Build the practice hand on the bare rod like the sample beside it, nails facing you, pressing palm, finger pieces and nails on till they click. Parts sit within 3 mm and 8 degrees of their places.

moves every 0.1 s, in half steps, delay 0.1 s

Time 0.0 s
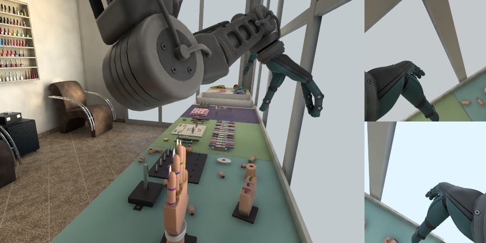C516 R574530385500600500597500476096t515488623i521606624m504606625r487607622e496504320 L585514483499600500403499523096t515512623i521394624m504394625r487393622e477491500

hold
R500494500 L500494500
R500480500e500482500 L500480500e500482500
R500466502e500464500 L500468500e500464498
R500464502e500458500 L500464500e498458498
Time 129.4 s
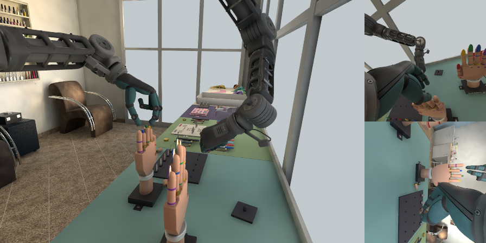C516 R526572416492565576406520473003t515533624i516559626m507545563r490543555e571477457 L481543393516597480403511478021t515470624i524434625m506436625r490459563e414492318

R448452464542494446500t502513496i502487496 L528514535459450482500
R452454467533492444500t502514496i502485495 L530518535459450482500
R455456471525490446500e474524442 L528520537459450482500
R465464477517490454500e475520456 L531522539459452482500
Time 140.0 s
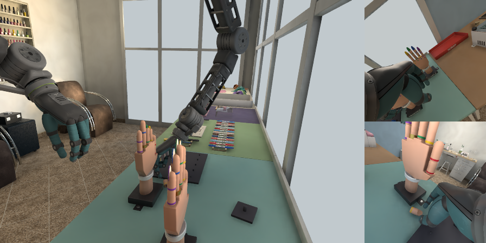C516 R491600419506595470402500481011t515528624i515565626m506543574r490540566e553484475 L443554358505600497404506527021t515471624i524435626m506435625r490460566e371462309

R499518496e475512507
R502508498t500505500i500494500e490504502
Rt500505500i501494500e496502499
R500506498t500502499i501495498
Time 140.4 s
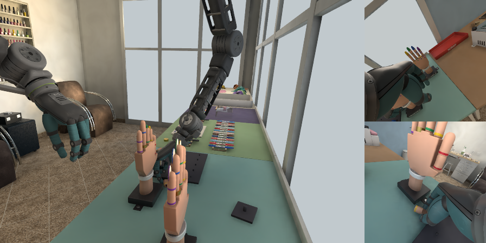C516 R491604417506595471402499479005t515532624i515561626m506543574r490540566e548486476 L443554359505600497404506527021t515471624i524435626m506435625r490460566e371462309

Rt500508498i501491497m500500498r500500498
Rt500512496i502487495m500500497r500500497
Rt500513496m500500497
Rm500500497r500500497
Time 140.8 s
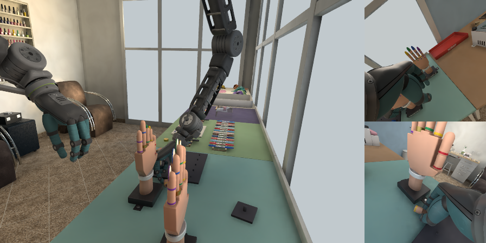C516 R492604417506595471402500479004t516532624i516559625m506543573r490540564e548486476 L443554359505600497404506527021t515471624i524435626m506435625r490460566e371462309

R502500498m500500497r500500497
R514484499m500500497
R533462499498500500500m500500497r500500497
R559444490497500505500t500509498i501491497m500500497
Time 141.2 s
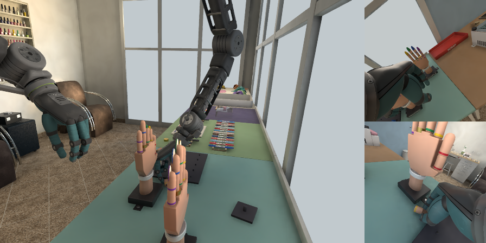C516 R492603417506595471402500479004t515532624i516559625m507544569r490540561e550485476 L443554358505600497404506527021t515471624i524435626m506435625r490460566e371462309

R574442470496500511500t500505499i501495499m500500497r500501498
R568478443495500517500t500506498i501494498
R548520429494498520500t501508498i501492498m500501498r500501499
R526540439495498513500t501507498i501493498r500501499
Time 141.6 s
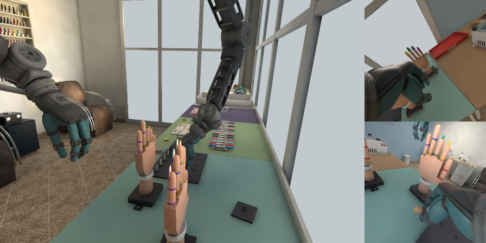C516 R507594411499595469403492479004t515532624i516559626m507544566r490541558e556479479 L443554359505600497404506527021t515471624i524435626m506435625r490460566e371462309

R518546468t501506498i501494498
R510538488t501506499m500500501r500501500
R501526496r500500501
hold
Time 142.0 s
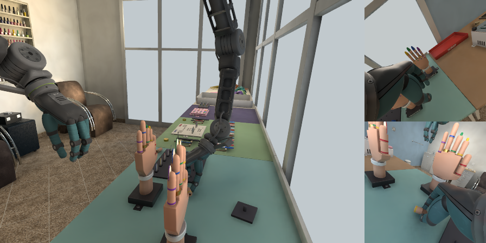C516 R511602402494594466403486479005t515532624i516559625m507545565r490542557e550487472 L443554358505600497404506527021t515471624i524435626m506435625r490460566e371462309

R500504502
Rt500506498i501492497
Rt499507498i501490497m500500499r500501499
Rt499506498i501492498
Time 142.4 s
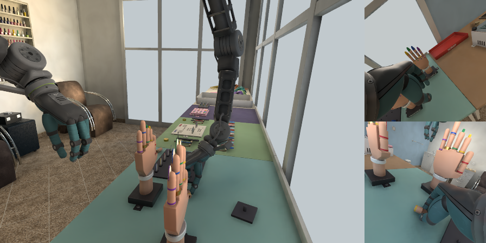C516 R511604402494594466403486478004t516533624i516560626m507545566r490542558e549487472 L443554359505600497404506527021t515471624i524435626m506435625r490460566e371462309

R500502500t500502500i501498500r500500499
Rt500499500i500501500m500500501r500499501
R500500500t500496500i500503499m500500501
R500496500t500494500i499505499
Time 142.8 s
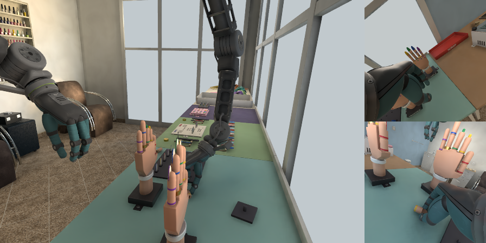C516 R511604402494594466403486478005t516533624i516561626m507545565r490542558e549487472 L443554359505600497404506527021t515471624i524435626m506435625r490460566e371462309

R502478500504500499500t499492500i499508499m500499503r500499504
R500460500512502498500t499495500i499506500m500498504r500499505
R498462500523502495500t499498500i500503500m500500503r500499505e571466477
R496476501532502495500m500500502r500500504e572472454
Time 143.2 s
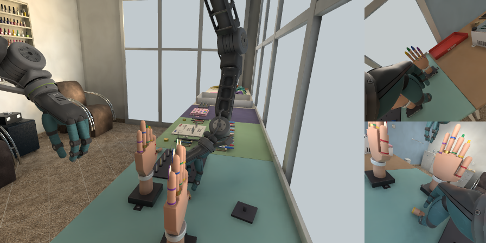C516 R511599402495595470403488479015t516525624i515568625m507544568r490541561e554484472 L443554359505600497404506527021t515471624i524435626m506435625r490460566e371462309

R496486503536502495500m499500502r500500503e555482448
R499498504534502495500m499500502
R498510502525502495500i500499500m500500502
R498512500516500497500m500500502
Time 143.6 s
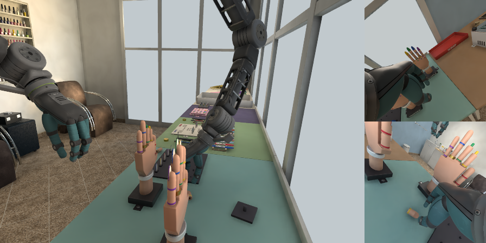C516 R510596404499600494402497479016t515525624i515569625m506543571r490540566e566480463 L443554358505600497404506527021t515471624i524435626m506435625r490460566e371462309

Rm500500502
Rm500500502
Rm500500502
hold
